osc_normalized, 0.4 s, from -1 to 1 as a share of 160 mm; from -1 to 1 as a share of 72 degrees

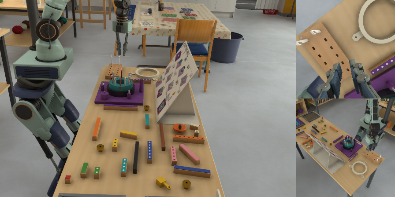R 364 249 147, 0 -1 -100, 94 -34 0, 20. Base. Camera 488 -1375 686, 2 89 -46, 100 0 4

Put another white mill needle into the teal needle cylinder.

[-0.129, 0.503, -0.138, 0.002, -0.005, 0.198, 0.71, 0.000, 0.000, 0.000]
